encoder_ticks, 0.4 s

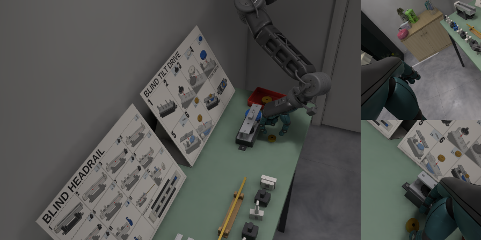R joints 51 46 -79 92 37 -101 138, 498 -341 864, 1 0 -100, 0 -100 0, 23, tips 15 20 124, 15 73 125, 6 43 74, -10 40 66. L joints 81 17 -84 113 46 -98 91, 457 -51 1116, 0 0 -100, -100 0 0, 96, tips 15 12 123, 21 -106 124, 4 -106 125, -13 -107 122. Torso joints 453. Camera 1472 -329 1796, -70 -24 -67, -25 96 -8
2626,2573,1148,3090,2471,903,3622,23,15,20,124,15,73,125,6,43,74,-10,40,66,2965,2244,1088,3339,2567,931,3079,96,15,12,123,21,-106,124,4,-106,125,-13,-107,122,453

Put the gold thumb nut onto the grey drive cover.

2605,2554,1142,3052,2454,933,3625,14,15,28,124,15,64,125,6,44,74,-10,40,65,2965,2244,1088,3339,2567,931,3079,96,15,12,123,21,-106,124,4,-106,125,-13,-107,122,453
